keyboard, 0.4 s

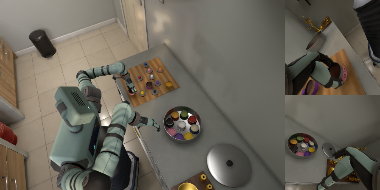R -53 865 392, 0 100 0, 100 0 -8, 81, tips 13 -10 103, 18 89 104, 3 90 105. L -193 1175 847, 0 100 0, -67 0 74, 46, tips 13 -10 104, 18 -69 105, 3 -69 105. Base. Camera 1232, -8 82 56, 100 9 0

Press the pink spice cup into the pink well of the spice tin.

L> d27 r63 s33 x15
